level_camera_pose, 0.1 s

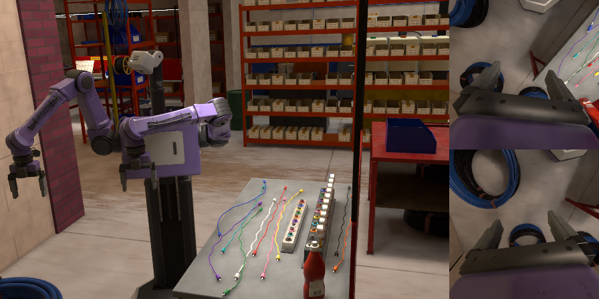R -756 606 1564, 0 100 1, 100 0 6, 94. L -330 573 1504, 0 100 1, 100 0 7, 94. Base. Camera 859, -1 29 96, 100 5 0
R311652641500600501600500506094 L417643626500600501600500507094 B500500500

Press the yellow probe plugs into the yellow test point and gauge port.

R311651642500600500600500506094 L417643627500600500600500506094 B499500505
